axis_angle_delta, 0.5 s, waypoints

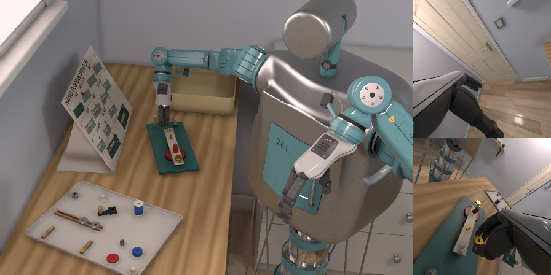R 63 -640 84, 1 0 -100, 66 75 1, 16, tips 14 31 124, 24 62 125, 6 61 126. L 426 266 504, 0 0 -100, -100 0 0, 96, tips 15 12 123, 21 -106 124, 4 -106 125. Base. Camera 1133 766 1188, -56 -62 -55, -76 65 5

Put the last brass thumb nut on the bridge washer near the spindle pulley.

right position: -1.1 -0.7 -0.9; rotation: -0.06 0.15 0.99 3.0; gripper: 0.1; thumb: 0.3 1.7 -0.5; index: -0.1 -0.9 -0.3; middle: 0.0 -0.9 -0.4
left position: 0.0 0.0 0.0
